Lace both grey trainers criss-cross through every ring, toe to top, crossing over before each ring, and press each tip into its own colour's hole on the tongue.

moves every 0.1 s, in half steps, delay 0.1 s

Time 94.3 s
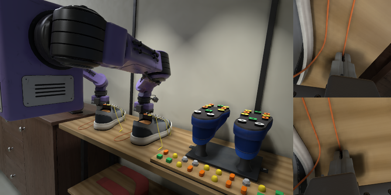C510 R495582479500600499418501557004e503501400 L429582513500600500404500528004e360485489

hold
R500488498500502500500e506500497 L502488500500496500500
R502466498500506500500e515486492 L504466499500490500500e488490500
R503436495500510500500e522468488 L506436497500478500500
R509410494500516500500e526450488 L508410497500466500500
R511402492500526502500e528442485 L511402494498442500500
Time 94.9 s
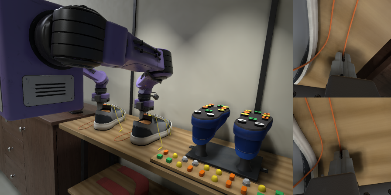C510 R495574479500600500421501561004e506497399 L430574513500600500402500519004e358483489

R515410490498540502500e524450486 L517410495496414501500
R517428489495552505500 L521428495494388499500
R519444489493560507500 L524444496491370497500
R520456489493564509500 L522456499491362497500
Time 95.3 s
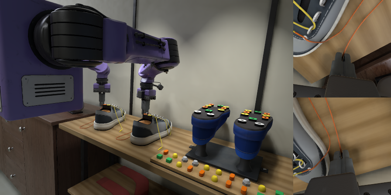C510 R497561477498600498438500578004e510490397 L433561513501600498406501466004e359475488

R520464489495566509500 L522462499491358495500e509464493
R520468489495566509500 L522468499493356493500e503466491
R520474489495564509500 L522474497494356491500e498466490
R520480489496564511500 L522480497496356488500e502460488
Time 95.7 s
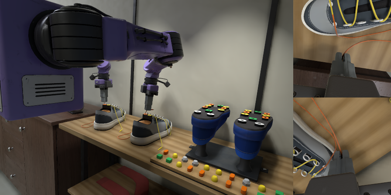C510 R501556476492600498470500595004e512486395 L436556512507600497457500410004e360469487

R520484489498564512500 L523484494498356488500e508454485
R520488487498566512500 L523490494500356488500e518450483
R522494484500566512500 L525494492502356488500e531444479
R522498482500566512500 L525496492504356487500e551436474
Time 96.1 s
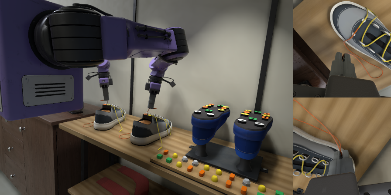C510 R504554474486599500505500600004e515484391 L440554512513599505533500406004e362462484

R522500482502566514500 L525498492508356489500e573428464
R522500482504566514500 L525498490511356490500e596424452
R521500480504564514500 L525500490513356492500e616428441
R521500480506564513500 L525500490513356494500e631440433
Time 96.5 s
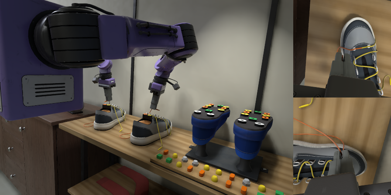C510 R507554471480598508540500592004e521482384 L444554510509598519590500456004e375450478

R521500480508564513500 L525500490516356498500e640458427
R522500482508566511500 L523500490516356499500e638480428
R521502480510566511500 L523500490515356504500e631504433
R518504485507558509500 L521504491513370504500e609522448
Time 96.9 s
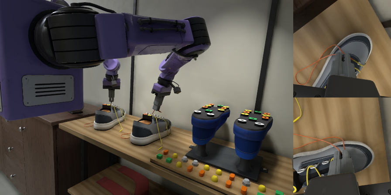C510 R511554468479596520570500572004e526480376 L447554509490596527594501533004e397445467

R510512488507546507500 L517510491509396503500e582532469
R505518495503532504500 L509518494506426501500
R500524498500520502500 L504524497502454500500
R500522500500512500500 L500524500500474500500
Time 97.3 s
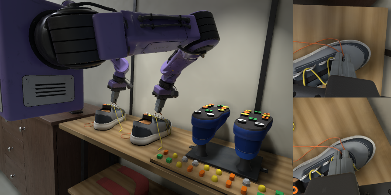C510 R512556467481594527584501555004e528479372 L450556508476595522567500574004e408450463

L500516500500486500500
hold
hold
hold
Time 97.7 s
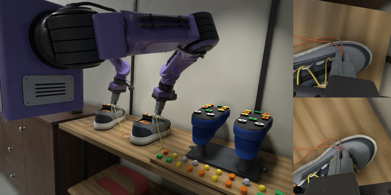C510 R512558467482594528585501553004e528479372 L450559508475594521563500578004e410452463

hold
R501502496500500498500 L502500498
R505504491498500498500 L505502495498500498500
R508506487 L511504490
R512506484498500498500 L514506488497500496500
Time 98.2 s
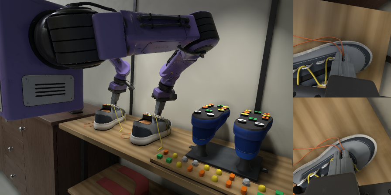C510 R512559466483595527585500553004e528479372 L450559507475595520563500578004e410452463

R511506482498500498500e506504489 L516506487
R511506482495500497500e505502491 L516506487497500496500
R508508485491494495500e499502504 L514506488493494493500
R504510485484488490500e491500520 L510508488490488485500
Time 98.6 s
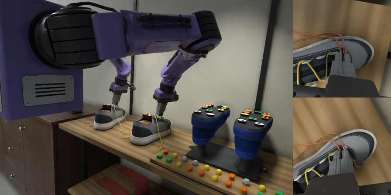C510 R514560463484595526585500553004e529479370 L453560505476595519563500578004e410453463

R502512488477474485500 L506510489484474478500
R500510488475464480500 L504512489481464471500
R500510488474452476500 L502510489481452469500
R500508488476450475500 L502508489485450470500
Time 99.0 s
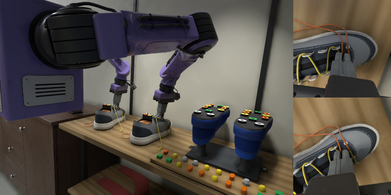C510 R515562461489599513577500564004e526479376 L454561504486599509551500586004e405453467

R501504492483460482500 L503506491491460479500
R499502494490478489510 L501502494494476489510
R502500498495490497509 L502500498497490496509
hold
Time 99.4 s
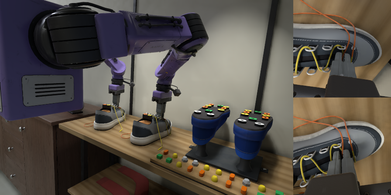C510 R515562460497600502563500578014e523478380 L454562502496600501532500595014e402452469

R500500500500500500500
R498498500500500500500 L500498500
R498486500500498498500 L498488500500498498500e486494504
R500474502497494496500 L498474502499494494500
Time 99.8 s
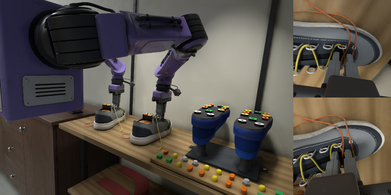C510 R515562460497600502562501578013e523478380 L454562502496600501532500595013e402452469

R500466502497492494500 L498466502499492494500
R502466500497492494500 L502466502499492494500
R514476484497494496500e508490485 L521476495499494496500
R527488467e519496469 L541488488
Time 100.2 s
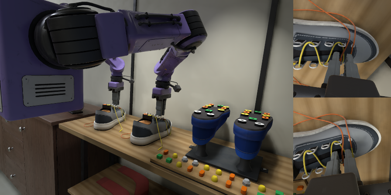C510 R515557460500600500559500581013e523475380 L454557503499600501528500596013e399449469

R538498458 L554498481
R540502457 L556502481
R528502469 L541502488
R513500482
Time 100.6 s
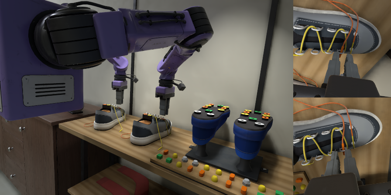C510 R521557454500600500558500581013e526475374 L462557500500600501527500596013e404451467

hold
hold
hold
hold
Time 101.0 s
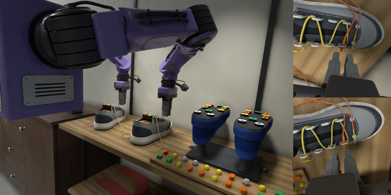C510 R521557453500600500558500581013e527475373 L464557500500600500527500596013e405452467

R500500500
hold
hold
hold
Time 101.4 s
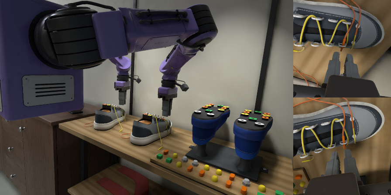C510 R521557453500600500558500581013e527475373 L464557500500600500527500596013e405452467

hold
R503510504 L500508498
R505518507 L497518496
R506528509 L495526497
R503530508 L496530499
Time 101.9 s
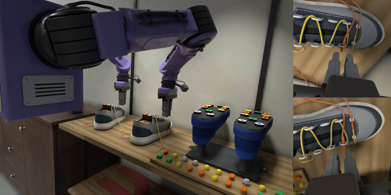C510 R522558453500600500558500581013e526476375 L464558500500600501527500596013e405453467

R499528506 L498528498
R498524502 L498524498
R498514502
R500508500500500500487 L498508500500500500487
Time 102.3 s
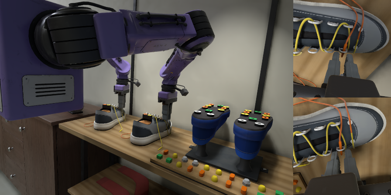C510 R522563454500600500558501581013e526478376 L463563499500600500527500596013e407454468

hold
hold
hold
L502500500
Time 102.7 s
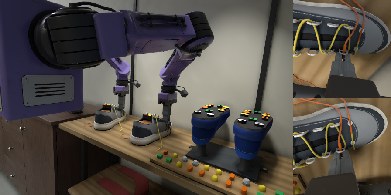C510 R522563454500600500558501581004e526478376 L463563499500600500527500596003e407455468

R507498493 L510498496
R516498487 L521498495
R533494477e514500473 L539494488
R545486467500500498500e518498463 L554486483500500498500
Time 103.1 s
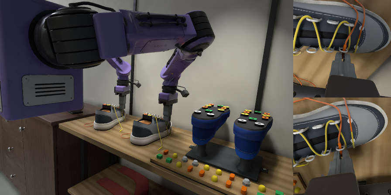C510 R524563453500600500558501581004e527478374 L465563499500600500527500596003e408456467

R560456454497500494500e519480452 L571456475497500492500
R570422442492500489500e516460447 L584422469496500486500e504488487
R571390436487500484500e508442446 L589392462495500479500
R567382437485500480500 L585384462494500475500
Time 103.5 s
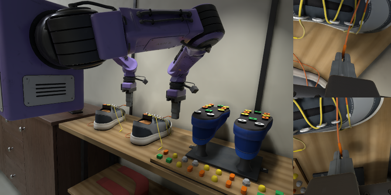C510 R534554445504600497558500581004e530473366 L478554494505600499527500596003e410455465

R547422452485500480500 L560424472492500477500
R526482474487500484500 L532482485493500483500
R505558495490500489500 L507560495494500487500
R493616507493500491500e498546541 L490616504496500490500
